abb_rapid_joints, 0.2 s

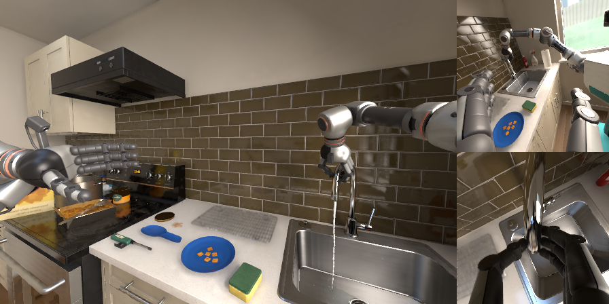R joints -23 144 12 51 -61 81 -40, 604 -618 1210, 28 -45 -85, -90 -43 -7, 18, tips 0 -17 143, 23 14 145, 0 19 146, -23 17 146. L joints 83 30 -38 77 -40 80 -155, 517 97 1279, -26 -96 -9, -89 27 -35, 126, tips 0 76 145, 23 -74 147, 0 -74 147, -23 -74 147. Torso joints 537. Base. Camera 137 -28 1335, 95 -31 -6, -31 -95 0
T_ROB_R: MoveAbsJ [-23.3,144.0,12.2,50.9,-60.8,81.4,-39.7], vmax, fine, tool0;
T_ROB_R: g_MoveTo 17.8;
T_ROB_R: Set_thumb [0.0,-16.6,143.1];
T_ROB_R: Set_index [23.0,14.0,145.1];
T_ROB_R: Set_middle [0.0,18.9,146.2];
T_ROB_R: Set_ring [-23.0,17.2,145.9];
T_ROB_L: MoveAbsJ [82.6,29.8,-38.4,76.6,-40.2,79.8,-154.6], vmax, fine, tool0;
T_ROB_L: g_MoveTo 126.1;
T_ROB_L: Set_thumb [0.0,75.8,144.9];
T_ROB_L: Set_index [23.0,-74.1,146.5];
T_ROB_L: Set_middle [0.0,-74.1,146.5];
T_ROB_L: Set_ring [-23.0,-74.1,146.5];
Set_torso [536.8];
Set_base [0.0,0.0,0.0];

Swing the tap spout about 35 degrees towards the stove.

T_ROB_R: MoveAbsJ [-27.1,145.6,14.2,46.6,-61.7,83.4,-36.1], vmax, fine, tool0;
T_ROB_R: g_MoveTo 3.2;
T_ROB_R: Set_thumb [0.0,-8.4,140.8];
T_ROB_R: Set_index [23.0,12.6,144.7];
T_ROB_R: Set_middle [0.0,11.5,144.1];
T_ROB_R: Set_ring [-23.0,11.9,144.7];
T_ROB_L: MoveAbsJ [82.6,29.8,-38.3,76.8,-40.3,79.7,-154.5], vmax, fine, tool0;
Set_base [0.2,0.2,0.0];
